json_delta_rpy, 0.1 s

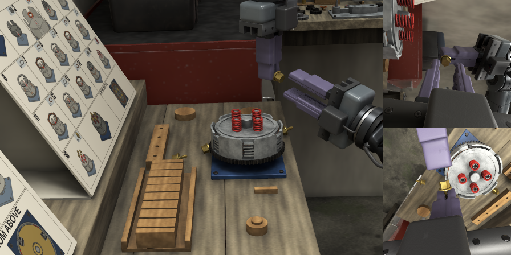R 301 -42 153, 0 0 -100, 67 74 0, 4. L 259 -3 139, 72 -64 27, -20 18 96, 25. Base. Camera 374 922 468, 6 -92 -40, -100 -4 -5

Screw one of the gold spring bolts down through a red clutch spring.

{"right": {"grip": 0.00}, "left": {"position": {"x": 4.9, "y": -4.9, "z": 2.1}, "rotation": {"roll": 1.9, "pitch": -1.0, "yaw": 0.5}}}
